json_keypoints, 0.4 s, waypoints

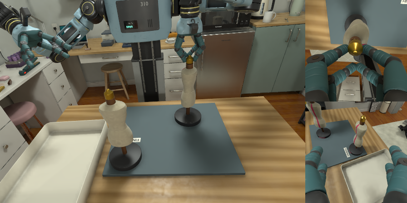R 496 -256 1158, 40 75 -52, 91 -39 13, 112, tips 19 -66 131, 19 66 131, -19 66 131, -19 -66 131. L 413 202 1089, 0 0 -100, 5 -100 0, 20, tips 19 17 131, 19 -19 131, -19 -5 127, -19 7 127. Base. Camera 1032 118 1322, -82 -8 -56, -4 100 -9
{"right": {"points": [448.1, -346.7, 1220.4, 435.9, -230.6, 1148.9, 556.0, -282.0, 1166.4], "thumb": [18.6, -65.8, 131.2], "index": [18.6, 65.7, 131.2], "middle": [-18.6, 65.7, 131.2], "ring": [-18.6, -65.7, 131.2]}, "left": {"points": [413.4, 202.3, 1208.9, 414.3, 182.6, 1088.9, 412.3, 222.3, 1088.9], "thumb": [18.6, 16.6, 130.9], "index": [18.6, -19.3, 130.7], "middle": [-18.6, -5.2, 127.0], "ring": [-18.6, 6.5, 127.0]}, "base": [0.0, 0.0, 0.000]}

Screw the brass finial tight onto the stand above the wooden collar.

{"right": {"points": [448.2, -346.4, 1220.4, 436.1, -230.4, 1148.8, 556.1, -281.8, 1166.4]}, "left": {"points": [420.0, 218.3, 1208.7, 410.0, 210.0, 1088.7, 429.5, 226.9, 1088.7], "thumb": [18.6, 3.3, 126.1], "index": [18.6, -0.3, 123.8], "middle": [-18.6, 2.9, 123.1], "ring": [-18.6, -1.7, 123.2]}, "base": [0.0, -0.3, 0.000]}
